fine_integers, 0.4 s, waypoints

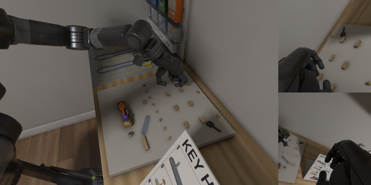R 298 46 563, 0 0 -100, 100 0 0, 11, tips 18 29 106, 17 65 108, 6 44 74, -10 40 66, -21 39 60. L 543 254 96, -1 0 -100, -97 23 1, 15, tips 17 -25 107, 18 -68 108, 6 -43 74, -10 -40 66, -21 -39 59. Base. Camera 472 -204 533, -8 71 -70, 99 -1 -12
29848,4605,56268,22210,22193,-69,1103,1755,2853,10635,1745,6528,10769,612,4385,7417,-1016,4001,6629,-2098,3909,6002,54310,25425,9561,19376,-24572,-85,1528,1677,-2538,10686,1763,-6811,10811,649,-4320,7430,-964,-4016,6596,-2116,-3904,5917,0,0,0

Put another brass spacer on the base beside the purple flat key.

29916,4583,56255,22212,22197,-59,1121,1776,2781,10646,1729,6540,10772,606,4390,7482,-1026,4077,6589,-2043,3881,5986,63650,27684,7173,27829,-14643,-23,1551,1670,-2546,10685,1765,-6816,10807,650,-4321,7441,-968,-4031,6529,-2095,-3894,5914,0,-10,-1
